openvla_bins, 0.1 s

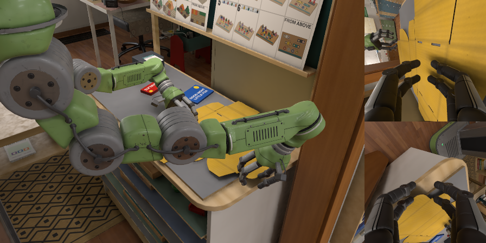R 201 163 941, -35 66 67, -94 -23 -26, 36, tips 19 -26 147, 18 26 146, -18 26 147, -18 -34 148. L 27 3 1200, 54 81 -24, -31 46 83, 20, tips 18 18 147, 18 -18 146, -18 -18 146, -18 13 146. Base. Camera 718, -2 -83 -56

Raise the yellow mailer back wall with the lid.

127 124 127 140 124 118 72 128 128 128 128 128 128 128 128 128 128 129 128 128 128 128 128 128 128 42 128 128 128 128 128 128 128 128 128 128 129 128 128 128 128
